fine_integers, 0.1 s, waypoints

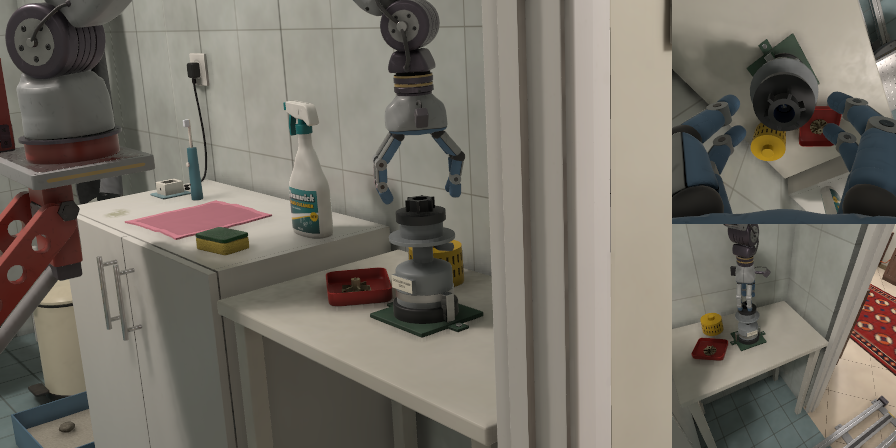R 567 -495 210, 0 0 -100, -87 50 0, 86, tips 18 -51 147, 18 51 147, -18 51 147, -18 -51 147. Base. Camera -301 -1610 525, 52 82 -25, 83 -55 -8
56712,-49541,21042,-15714,27200,-6,8642,1814,-5138,14669,1842,5104,14679,-1842,5113,14695,-1842,-5100,14684,0,0,0

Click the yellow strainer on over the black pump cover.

56715,-49581,21454,-15712,27205,26,10959,1812,-6250,14682,1842,6293,14687,-1842,6335,14706,-1842,-6289,14690,6,-5,0
